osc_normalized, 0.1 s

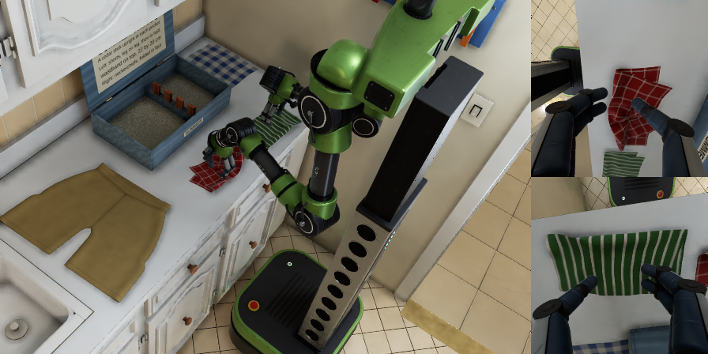R 433 -204 66, 0 2 -100, 0 100 2, 60, tips 0 -39 145, 12 38 146, -12 38 147. L 409 160 98, -3 0 -100, 100 0 -3, 34, tips 0 26 146, 12 -25 147, -12 -25 147. Base. Camera -259 1169 1539, 28 -58 -77, -79 -59 15

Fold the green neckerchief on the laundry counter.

[0.001, -0.004, -0.050, -0.002, -0.005, -0.019, 0.05, 0.000, 0.000, 0.000, 0.000, 0.000, 0.000, 0.000, 0.000, 0.000, 0.000, 0.000, 0.000, 0.000, 0.000, 0.000, 0.46, 0.000, 0.000, 0.000, 0.000, 0.000, 0.000, 0.000, 0.000, 0.000, 0.000, 0.000, 0.000]
